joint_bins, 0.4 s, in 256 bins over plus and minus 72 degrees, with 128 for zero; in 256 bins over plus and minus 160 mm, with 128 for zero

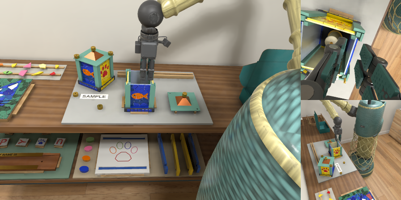R joints 138 37 44 121 118 63 11, 613 -142 1057, 0 1 -100, -77 64 0, 26. Torso joints 636. Camera 102 356 1512, 53 -56 -64, -68 -73 7

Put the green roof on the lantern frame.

137 147 117 140 119 132 123 105 128
